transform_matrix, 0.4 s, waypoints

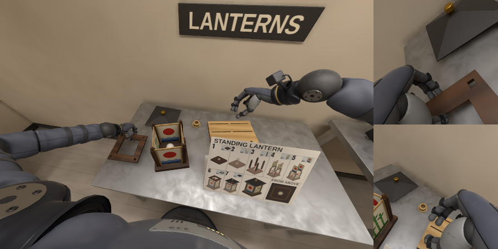R 499 -100 368, -14 39 -91, 94 34 0, 22, tips 15 28 124, 24 65 125, 6 65 125, -10 40 66, -22 39 59. L 488 440 52, 0 0 -100, -100 -6 0, 30, tips 15 -22 124, 23 -67 125, 6 -67 125, -9 -41 57, -20 -38 54. Base. Head 12 50. Camera 125 16 705, 62 13 -77, 21 -98 0
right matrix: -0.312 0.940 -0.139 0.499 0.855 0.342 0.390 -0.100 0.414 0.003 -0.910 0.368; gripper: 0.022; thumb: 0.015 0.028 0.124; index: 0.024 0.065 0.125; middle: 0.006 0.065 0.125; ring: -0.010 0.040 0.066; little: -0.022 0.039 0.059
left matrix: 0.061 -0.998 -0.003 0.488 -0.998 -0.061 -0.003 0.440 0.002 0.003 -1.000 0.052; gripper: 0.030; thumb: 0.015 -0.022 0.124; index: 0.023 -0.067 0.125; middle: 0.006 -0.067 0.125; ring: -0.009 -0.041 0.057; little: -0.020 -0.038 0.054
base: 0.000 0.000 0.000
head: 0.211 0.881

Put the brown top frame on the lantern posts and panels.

right matrix: -0.312 0.940 -0.139 0.499 0.855 0.342 0.390 -0.101 0.414 0.003 -0.910 0.368; little: -0.021 0.039 0.059
left matrix: 0.133 -0.991 -0.012 0.493 -0.991 -0.133 0.002 0.424 -0.004 0.012 -1.000 0.192; gripper: 0.015; thumb: 0.018 -0.057 0.111; index: 0.021 -0.049 0.119; middle: 0.005 -0.050 0.118; ring: -0.010 -0.041 0.056; little: -0.019 -0.038 0.054
head: 0.209 0.881
